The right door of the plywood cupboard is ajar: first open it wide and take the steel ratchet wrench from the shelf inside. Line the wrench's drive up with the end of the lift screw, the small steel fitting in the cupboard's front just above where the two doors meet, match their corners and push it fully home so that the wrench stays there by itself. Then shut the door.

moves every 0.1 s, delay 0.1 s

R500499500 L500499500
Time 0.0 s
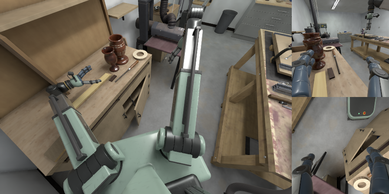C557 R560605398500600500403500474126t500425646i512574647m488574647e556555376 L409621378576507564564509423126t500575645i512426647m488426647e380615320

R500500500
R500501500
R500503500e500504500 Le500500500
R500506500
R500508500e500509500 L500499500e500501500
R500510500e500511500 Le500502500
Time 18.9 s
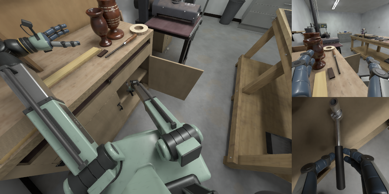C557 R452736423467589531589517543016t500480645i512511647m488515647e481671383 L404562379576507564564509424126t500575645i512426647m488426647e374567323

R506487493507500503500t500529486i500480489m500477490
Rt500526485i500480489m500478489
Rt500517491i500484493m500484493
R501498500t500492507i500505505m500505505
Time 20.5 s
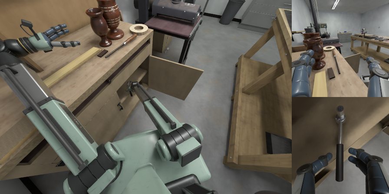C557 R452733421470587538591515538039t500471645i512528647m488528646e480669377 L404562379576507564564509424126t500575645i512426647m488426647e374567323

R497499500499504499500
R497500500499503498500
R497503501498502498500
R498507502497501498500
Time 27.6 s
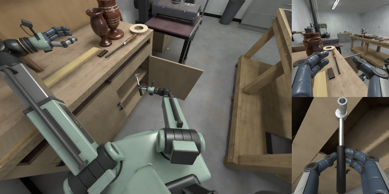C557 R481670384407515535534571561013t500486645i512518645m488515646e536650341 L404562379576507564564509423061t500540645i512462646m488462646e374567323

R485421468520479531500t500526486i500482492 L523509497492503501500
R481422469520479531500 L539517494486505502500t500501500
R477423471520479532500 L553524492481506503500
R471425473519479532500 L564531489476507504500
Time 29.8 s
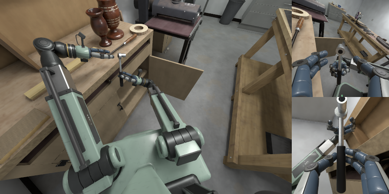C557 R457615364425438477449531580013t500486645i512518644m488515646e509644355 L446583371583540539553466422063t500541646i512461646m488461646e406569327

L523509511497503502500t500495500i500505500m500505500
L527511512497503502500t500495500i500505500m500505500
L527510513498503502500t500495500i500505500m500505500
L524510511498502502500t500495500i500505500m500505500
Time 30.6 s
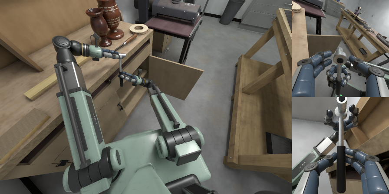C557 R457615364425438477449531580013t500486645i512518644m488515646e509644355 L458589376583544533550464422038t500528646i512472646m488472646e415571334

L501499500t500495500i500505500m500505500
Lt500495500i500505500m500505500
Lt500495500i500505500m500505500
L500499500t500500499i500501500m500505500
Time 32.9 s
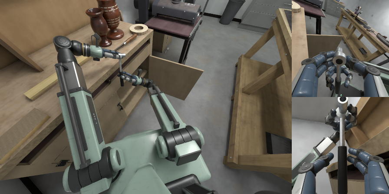C557 R457614364425438477449531580043t500471645i512533646m488528646e509644355 L458589376583544533550464421023t500520645i512479646m488481646e415572335

Ri500495500
Ri500495500
hold
R501500500
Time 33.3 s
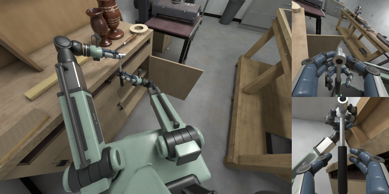C557 R457615364425438477449531580042t500470645i512530647m488529646e509644355 L458589376583544533550464421023t500520645i512479646m488481646e415571334

R508504503
R517509507 L500499500500499501500
R528514513500500498500 L503502500499497504500
R535518519500500494500 L507505501498493509500
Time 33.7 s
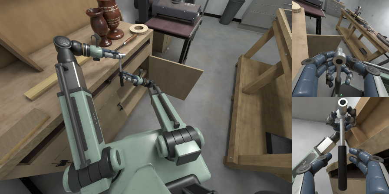C557 R461617365425438477450531580042t500470645i512529647m488529646e512646357 L458589376583545534551465422023t500520645i512479646m488481646e416571334

R541520527500501486500 L513510502497489516500
R545521534501503477500 L517514502496484522500
R548522538502505471500 L518515502496480526500
R549522539504506467500 L517516501496477529500
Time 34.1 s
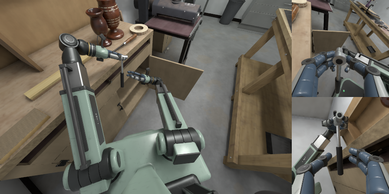C557 R474624375414454478458539582042t500470645i512529647m488529646e527644364 L462593377567561542568473431023t500520645i512479646m488481646e427568330

R549521537505506465500 L513513500499474530500
R547518535506505465500 L509510499502473531500t500470485m500524489
R542514532505504467500 L504506497505472530500
R537509528504504471500 L501503496507471529500
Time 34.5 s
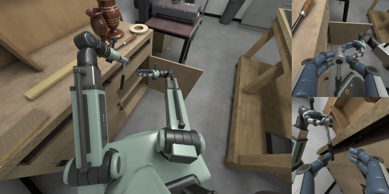C557 R488631386402488482478546586042t500470645i512529647m488529646e544633372 L465598378531577556588498453023t500520645i512479646m488481646e446565322

R530505523503503476500 L500502494508471528500
R523502517502502482500 L500504492509470528500
R514501511 L501510490509470528500
R507500506501501494500 L501517489508469527500
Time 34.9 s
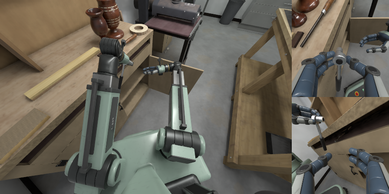C557 R496633392402510484491548587042t500470645i512529647m488529646e551624377 L464600376489575566594528483023t500520645i512479646m488481646e465568315

L502527488507469527500
L501536487506468527500
L498545485506468527500
L494552484506468527500
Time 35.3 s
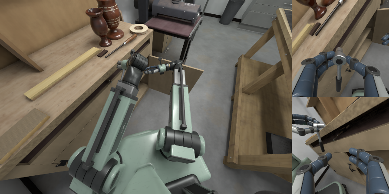C557 R497633393402513485492547588042t500470645i512529647m488529646e552623377 L463611372449562560583553516023t500520645i512479646m488481646e484582315

L489556483507469527500
L484557482508470527500
L480552482509473525500
L478546483510477523500
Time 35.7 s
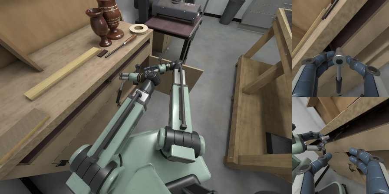C557 R497633393402513485492547588042t500470645i512529647m488529646e552623377 L458627366418538542555571544023t500520645i512479646m488481646e495606320

L479536486509482519500
L483527489507487515500
L489516493505492510500
L494508496
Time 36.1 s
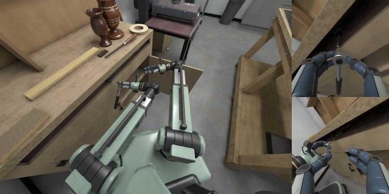C557 R497633393402513485492547588042t500470645i512529647m488529646e552623377 L452637362407519530534574558023t500520645i512479646m488481646e496622323

hold
hold
L499500500499499500500
hold
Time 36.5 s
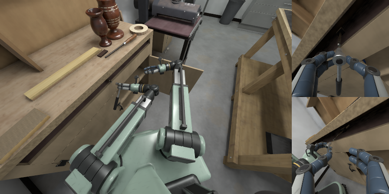C557 R497633393402513485492547588042t500470645i512529647m488529646e552623377 L452638362406517529531574560023t500520645i512479646m488481646e496624323

L500499500
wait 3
R499499499
hold
hold
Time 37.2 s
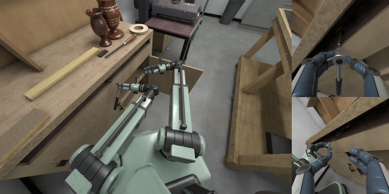C557 R497633393402513485492547588042t500470645i512529647m488529646e552623377 L452638362406517528531574560023t500520645i512479646m488481646e496624324

L491497505498497498500
R499500500 L484496510496493496500
L478494514494490494500
L477494515494490493500
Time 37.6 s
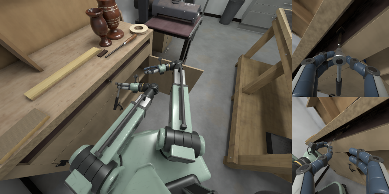C557 R496633392402513485492547588042t500470645i512529647m488529646e551623377 L449637364405520524531574559023t500520645i512479646m488481646e494622329

L482495512495493495500
L487497508t500471486i500526489m500524489
L492498505
L494499502
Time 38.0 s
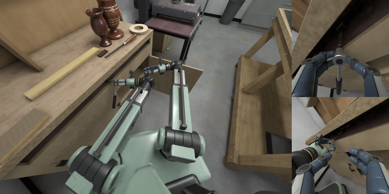C557 R496633392402513485492547588042t500470645i512529647m488529646e551623377 L444636367405526516530576558023t500520645i512479646m488481646e491619335

L496500500
L496500499
L498502498500500501500
L498503498501502502500
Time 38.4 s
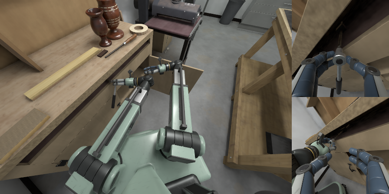C557 R496633392402513485492547588042t500470645i512529647m488529646e551623377 L443637367405526516530576558023t500520645i512479646m488481646e490619335

L497503497502505505500
L497502496504509507500
L497502495505512510500
L497503496505513510500
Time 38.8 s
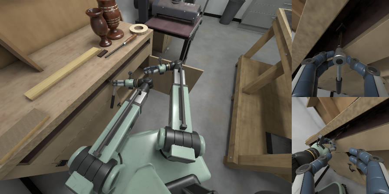C557 R496633392402513485492547588042t500470645i512529647m488529646e551623377 L442638367405521522530575559023t500520645i512479646m488481646e489623330

L497502498504511508500
L497500500503508506500
hold
hold
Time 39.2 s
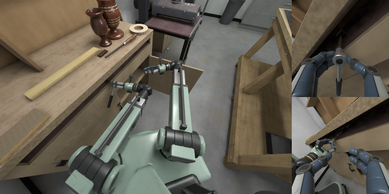C557 R496633392402513485492547588042t500470645i512529647m488529646e551623377 L441638366406511533530575559023t500520645i512479646m488481646e487627324

hold
hold
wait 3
L499498501
hold
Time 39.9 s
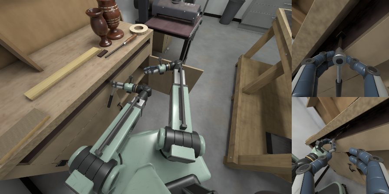C557 R496633392402513485492547588042t500470645i512529647m488529646e552623377 L441638366407510534530575559023t500520645i512479646m488482646e487627323

hold
L496498501
L494498503
L492498504
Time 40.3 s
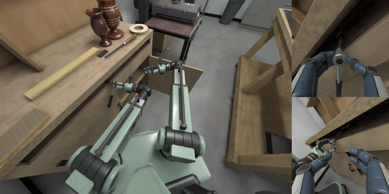C557 R496633392402513485492547588042t500470645i512529647m488529646e551623377 L440638367407510534530575559023t500520645i512479646m488482646e486627324

L491499505
L491498505
L491498506
R499499500 L491498506
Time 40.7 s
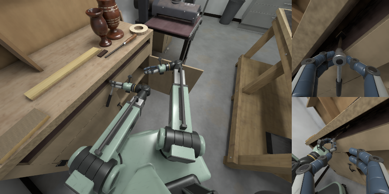C558 R499634389402512484492547588042t500470645i512529647m488529646e554624374 L442639364406510534530575559023t500521645i512479646m488482645e488628321

Lt500469484i500524490m500523491
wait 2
L495497503
L498497502
L501497500
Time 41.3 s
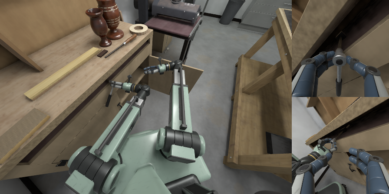C558 R499634389402512484492547588042t500470645i512529647m488529646e554623374 L441639364406511534530575559023t500520644i512479646m488481646e488628321

L503497499
L503497499
hold
hold
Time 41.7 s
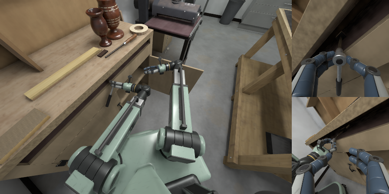C557 R496633392402513485492547588042t500470645i512529647m488529646e552623377 L439638367407510534530575559023t500520645i512479646m488481646e486627324

hold
R510500506501505498500 L502497500t500483494i500513496m500512496
R521501513502510496500 L501497500t500500499i500501500m500501500
R536503522503518492500 Lt500502500i500498500m500498500
R547505530503524489500 L500498501t500503500i500496500m500496500
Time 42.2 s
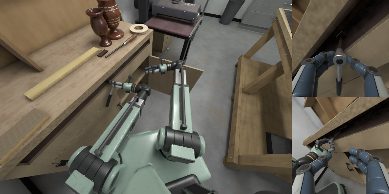C557 R500634395402515490498546589042t500470645i512529647m488529646e553622376 L439638367407510534530575559026t500523645i512479646m488481647e486627324

R557508538501530486500 Lt500509500i500489500m500488500
R563511543499533484500 L501500500t500513500i500489500m500484499
R567514546497535482500 L509500495t500510500m500489500
R569515547495536482500 L518498490t500504500i500496500m500495500
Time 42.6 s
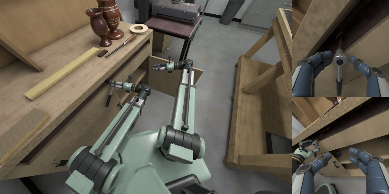C557 R519637409408531524536543583042t500470645i512529647m488529646e567617371 L440638367407510534530575559050t500535645i512468646m488466646e486627324

R570516547494536482500 L527491487501500499500
R570517547493537483500 L533481488504500499500m500501500
R569517547492536483500 L535464492507501498500
R570517547492537484500 L534448497511501497500
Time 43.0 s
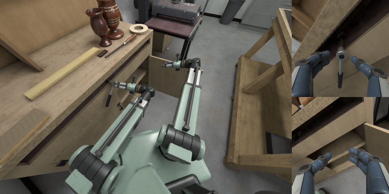C557 R541643424430549552571539559042t500470645i512529647m488529646e574613369 L449633364407510535531573561052t500535645i512467646m488466646e493624321

R570516547493536485500 L527433498514502495500
R570515547494536485500 L517425497516502493500
R570514547495536486500 L498423495517503491500
R570513547497535486500 L482425495518502490500
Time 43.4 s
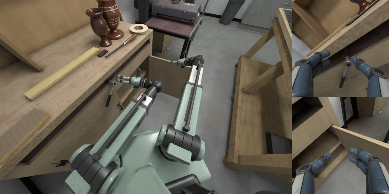C557 R563649438461562568592530526042t500470645i512529647m488529646e577611374 L456612363408511539537561570052t500535645i512467646m488466646e497607319

R570512548499534487500 L474431496519501488500
R570512548500533486500 L474438499518499488500
R570513548501531486500 L481448500515498489500
R570516548502529486500 L489458501511497491500
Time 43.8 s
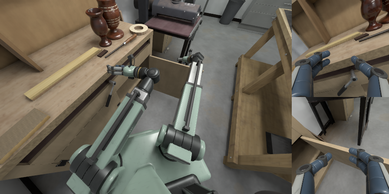C557 R586653453495566575598517492042t500470645i512529647m488529646e580613384 L449593363410515541544541580052t500535645i512467646m488466646e491590317

R569520546503526486500 L495473501507498495500
R565526543503523486500
R551536533502517489500 L498494500
R534545522502512492500
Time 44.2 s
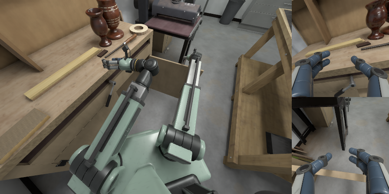C557 R607661466522563574595504468042t500470645i512529647m488529646e584620398 L448586363410517540544535583052t500535645i512467646m488466646e490584318

R518545511501507495500
R507540504
R501527501
hold
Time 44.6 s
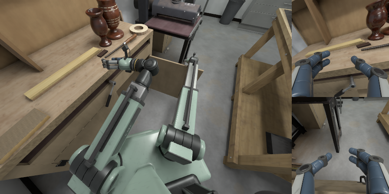C557 R612673469529562573593500463042t500470645i512529647m488529646e585632401 L447586363410517540544535583052t500535645i512467646m488466646e490584317

hold
hold
hold
hold
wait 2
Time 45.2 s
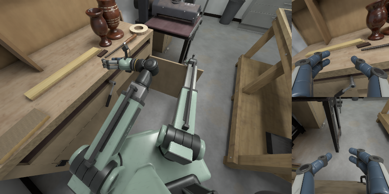C557 R612675469529562573593500463042t500470645i512529647m488529646e585634401 L447586363410517540544535583052t500535645i512467646m488466646e490584317

L499500500
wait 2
R495498491495500502500
R490498481490499504500
R483497469483499507500
R478497460479499508500
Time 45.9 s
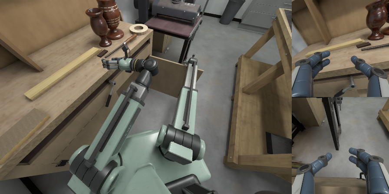C557 R610675466528566570593500463042t500470645i512529647m488529646e584632401 L447586363410517540544535583052t500535645i512467646m488466646e490584317

R472498452480499508500
R467499446483498506500
R462499442489497504500
R457500440493496502500
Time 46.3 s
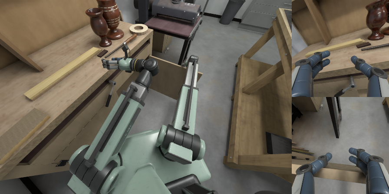C557 R602675451521580556593500464042t500470645i512529647m488529646e581624395 L447586363410517540544535583052t500535645i512467646m488466646e490584318

R452501440497495501500
R449502442499493500500
R447502445499491500500t500499500
R445502447499489500500
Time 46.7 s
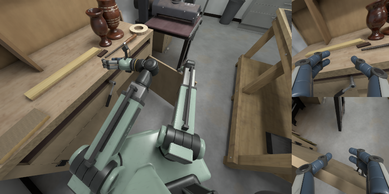C557 R586676431517583554596500471042t500470645i512529647m488529646e567623374 L447586363410517540544535583052t500535645i512467646m488466646e490584318

R442502451499488500500
R439502454499486500500
R436502459499485500500
R434502462497485501500
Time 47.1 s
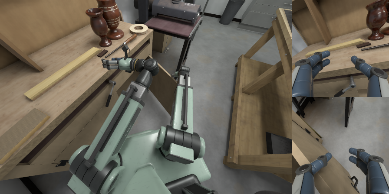C557 R567677417509583555599499484042t500470645i512529647m488529646e555623359 L447586363410517540544535583052t500535645i512467646m488466646e490584318

R432501467494485501500t500500501
R430501471491485501500
R428501475491485500500
R427501478491485500500
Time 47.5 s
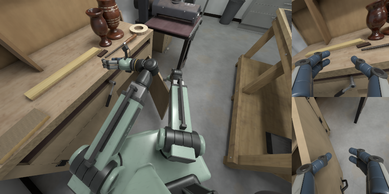C557 R546677407501587550600500500042t500470646i512529647m488529646e542622352 L447586363410517540544535583052t500535645i512467646m488466646e490584318

R427501481492484500500t500500499
R428501484494483500500
R430501488497482500500
R432501492500481501500
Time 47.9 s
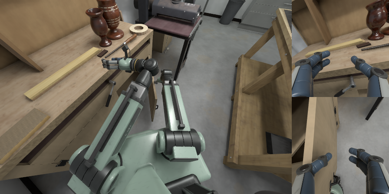C557 R524678402493590543599499517042t500470645i512529647m488529646e529620350 L447586363410517540544535583052t500535645i512467646m488466646e490584318

R435501496503481502500
R438501498504481502500
R442501501507483503500
R446501503508484504500
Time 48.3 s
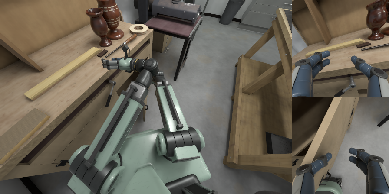C557 R504678401483588544593500536042t500470645i512529647m488529646e518622349 L447586363410517540544535583052t500535645i512467646m488466646e490584318

R451501505510486505500
R454501506510488506500
R458501506510489506500
R461500507509490505500
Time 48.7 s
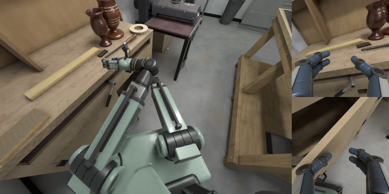C557 R489679403472582550588500548042t500470645i512529647m488529646e512625348 L447586363410517540544535583052t500535645i512467646m488466646e490584318

R464500508507491504500
R467500509505492503500
R469501509504493503500
R472500509503494502500
